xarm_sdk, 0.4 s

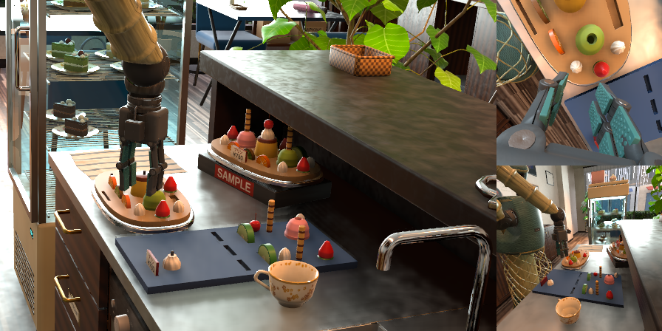R 594 -178 110, 0 0 -100, 87 -50 0, 43. Base. Camera 466 -1687 657, 21 93 -31, 98 -19 8
arm.set_servo_cartesian([594.1, -177.8, 110.0, -180.0, -0.3, 60.3])
arm.set_gripper_position(328)
base.move(0.0, 0.0, 0.0)

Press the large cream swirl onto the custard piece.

arm.set_servo_cartesian([613.3, -255.0, 96.1, -180.2, -0.1, 43.3])
